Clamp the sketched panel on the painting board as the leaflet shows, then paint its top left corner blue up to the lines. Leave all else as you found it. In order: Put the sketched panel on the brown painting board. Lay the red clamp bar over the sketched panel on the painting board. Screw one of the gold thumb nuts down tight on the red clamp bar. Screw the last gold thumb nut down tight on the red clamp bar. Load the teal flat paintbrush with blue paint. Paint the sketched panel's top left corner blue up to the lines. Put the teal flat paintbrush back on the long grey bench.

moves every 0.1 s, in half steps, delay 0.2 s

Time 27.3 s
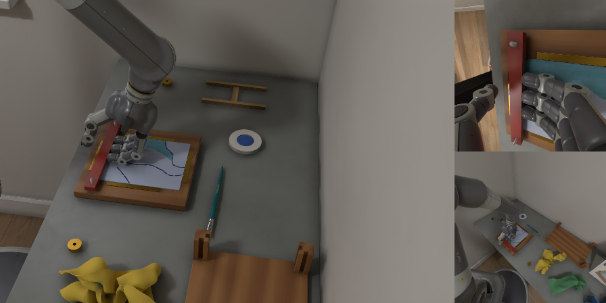C544 R448720473466594502593534487043t500430678i530496667m500496667r470496667e401586458

Ri500499501
Rm500499501
Ri500498500
R500500500i500499500
R500488500
R497472501t500499500i500501500m500501500r500501500
R497452501t500498500i500503500m500503500r500502500
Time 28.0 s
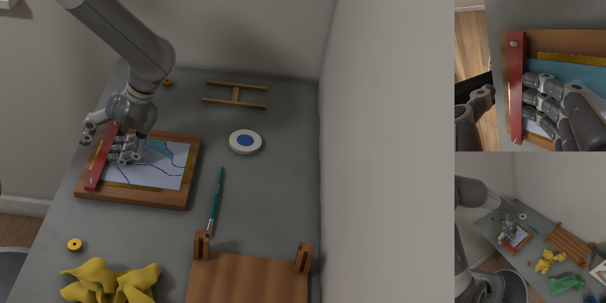C544 R448719473466594502593534487045t500428677i530496668m500496668r470496668e400586457

R501440503t500497500i500510503m500511503r500510503
R505434512500496500500t500502499i500524507m500524507r500520506
R510438528501486498500t500506499i500532508m500533508r500528508
R522462563505462496500t500509499i500536507m500536507r500532507
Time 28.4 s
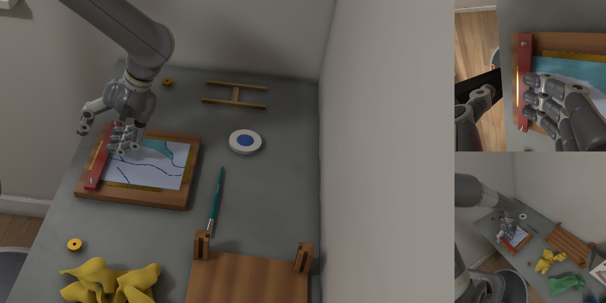C544 R448708473467594503594533487052t500426677i530501669m500502669r470501669e393583454

R532488595509438491500t500509499i500527504m500527504r500524505
R537504614511426488500t500509500i500517502r500521503
R538506617512424486500t500509500m500507501r500512501
R538506617512426486500t500508500m500503500r500508500
